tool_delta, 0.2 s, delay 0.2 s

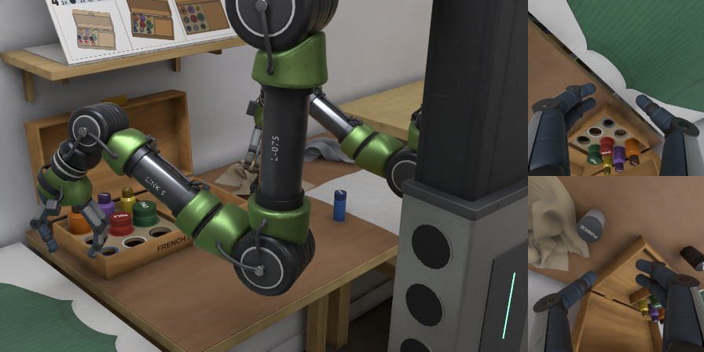R -21 577 1470, -29 96 -1, 1 0 -100, 54, tips 0 -36 145, 12 35 146, -12 35 146. L -326 575 1044, 1 100 5, -100 1 8, 56, tips 0 37 145, 12 -36 147, -12 -36 147. Base. Camera 1527, 0 39 92, 100 -1 0

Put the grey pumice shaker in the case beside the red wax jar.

R555465531501498501501t500500500i500500500m500500500 L500500500500500500499t500500500i500500500m500500500 B500500500
